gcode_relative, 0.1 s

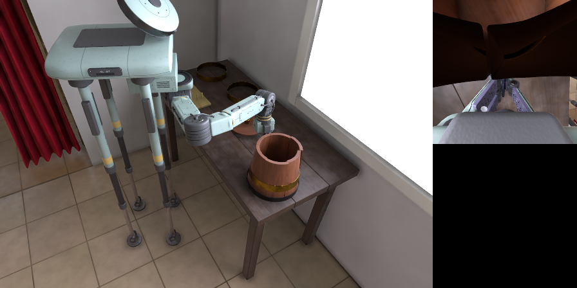R 604 -180 104, 3 -18 -98, -98 -18 0, 0. Base. Camera 293 -1200 1103, 7 72 -69, 100 -8 1

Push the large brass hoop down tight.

G91 G1 X0.5 Y0.0 Z-2.4
